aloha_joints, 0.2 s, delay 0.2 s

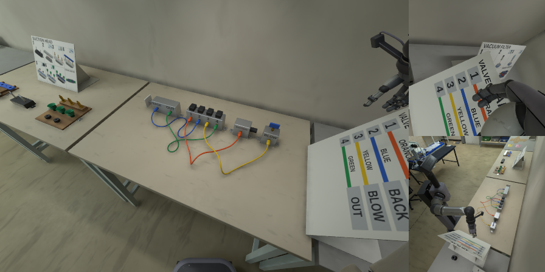R joints 148 49 28 57 -80 -93 75, 491 -487 1213, -2 21 -98, 6 -98 -21, 61, tips 12 2 104, 20 76 106, 5 76 105, -9 34 55. Torso joints 823. Base. Head 0 49. Camera 129 -2 1493, 66 0 -75, 0 -100 0
[2.577, 0.856, 0.489, 0.998, -1.393, -1.626, 1.310, 0.76, 0.012, 0.002, 0.104, 0.020, 0.076, 0.106, 0.005, 0.076, 0.105, -0.009, 0.034, 0.055, 0.823, 0.000, 0.000, 0.000, 0.002, 0.850]

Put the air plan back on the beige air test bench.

[2.570, 0.840, 0.479, 0.926, -1.380, -1.657, 1.317, 0.76, 0.012, 0.003, 0.104, 0.020, 0.076, 0.106, 0.005, 0.076, 0.105, -0.009, 0.034, 0.055, 0.823, 0.000, 0.000, 0.000, 0.003, 0.850]
